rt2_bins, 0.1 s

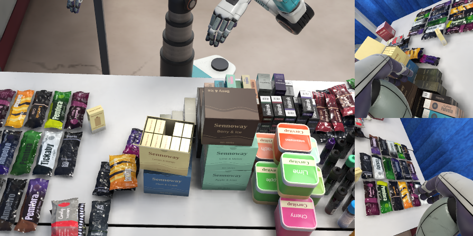R 506 90 325, 0 0 -100, 100 0 0, 93, tips 15 -10 122, 21 103 119, 4 105 123, -13 105 119, -28 101 98. L 283 438 300, 0 0 -100, -100 0 0, 93, tips 15 10 122, 21 -103 119, 4 -105 123, -13 -106 119, -28 -102 98. Camera 1137 1046 1103, -48 -43 -76, -70 71 4

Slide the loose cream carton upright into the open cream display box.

0 128 128 128 128 128 128 0 128 128 128 128 128 128 128 128 128 128 128 128 128 128 128 128 128 128 128 128 128 0 128 128 128 128 128 128 128 128 128 128 128 128 128 128 128
